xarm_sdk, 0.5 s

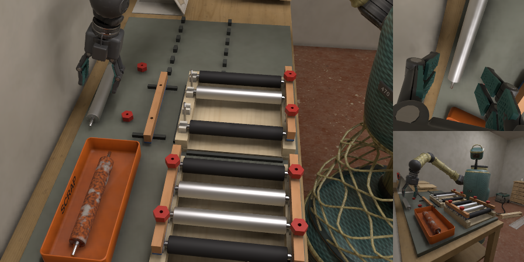R 894 -254 126, 22 -10 -97, -87 42 -24, 70. Base. Camera 977 692 814, -25 -68 -69, -94 34 0
arm.set_servo_cartesian([894.0, -253.7, 126.1, -165.9, 0.3, -115.8])
arm.set_gripper_position(529)
base.move(0.0, 0.0, 0.0)

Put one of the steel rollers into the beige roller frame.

arm.set_servo_cartesian([902.4, -256.7, 79.4, -165.9, 0.3, -115.8])
arm.set_gripper_position(362)
base.move(0.2, 0.0, 0.0)
